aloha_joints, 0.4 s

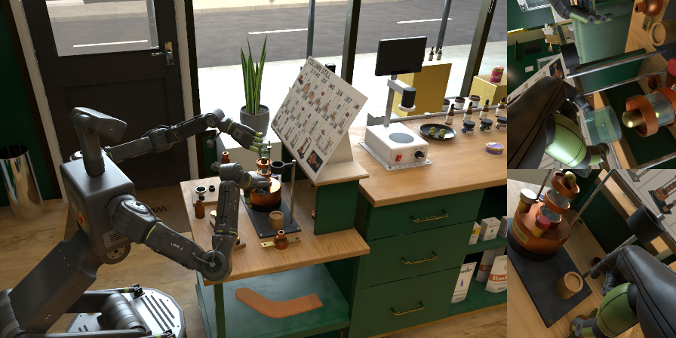R joints 54 60 -18 117 66 -92 25, 479 -313 175, 17 3 -98, 97 18 17, 40, tips 15 9 124, 15 85 125, 6 43 74, -10 40 66, -22 40 60. L joints 91 1 -58 65 72 -53 -66, 627 -153 270, 82 -24 -51, 27 96 0, 28, tips 15 -17 124, 15 -75 125, 7 -45 63, -10 -43 56, -22 -42 51. Torso joints 191. Base. Camera -321 -1377 1074, 51 70 -50, 80 -60 -1
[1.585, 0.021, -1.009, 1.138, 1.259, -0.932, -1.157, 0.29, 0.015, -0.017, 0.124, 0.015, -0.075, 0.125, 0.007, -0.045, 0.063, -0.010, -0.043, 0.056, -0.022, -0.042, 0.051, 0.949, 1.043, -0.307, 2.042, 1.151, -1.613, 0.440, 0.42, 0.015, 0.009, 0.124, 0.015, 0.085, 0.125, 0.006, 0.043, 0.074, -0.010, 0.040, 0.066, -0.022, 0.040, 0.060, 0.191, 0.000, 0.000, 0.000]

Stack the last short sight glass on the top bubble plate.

[1.580, 0.012, -1.008, 1.120, 1.268, -0.924, -1.182, 0.13, 0.015, -0.038, 0.120, 0.017, -0.056, 0.121, 0.007, -0.045, 0.063, -0.010, -0.042, 0.056, -0.021, -0.041, 0.051, 0.949, 1.043, -0.306, 2.042, 1.152, -1.612, 0.440, 0.42, 0.015, 0.008, 0.124, 0.015, 0.085, 0.125, 0.006, 0.043, 0.074, -0.010, 0.040, 0.065, -0.022, 0.040, 0.060, 0.191, 0.000, 0.000, 0.000]
